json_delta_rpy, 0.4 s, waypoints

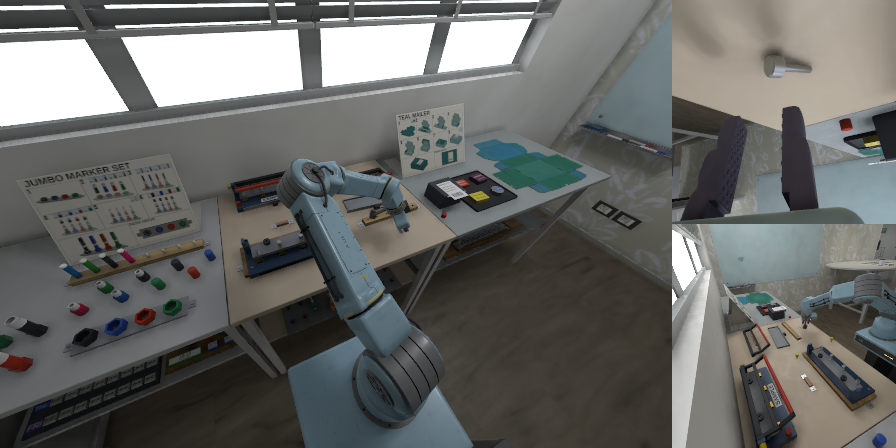R 464 -324 56, -14 -47 -87, 94 -33 2, 27. Head -23 46. Camera 14 153 669, 64 -28 -72, -40 -92 0

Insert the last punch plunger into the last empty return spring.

{"arm": {"position": {"x": 1.6, "y": 3.7, "z": 0.0}, "rotation": {"roll": -2.3, "pitch": 1.5, "yaw": 29.1}}, "head": {"pan": 0.1, "tilt": 0.0}}
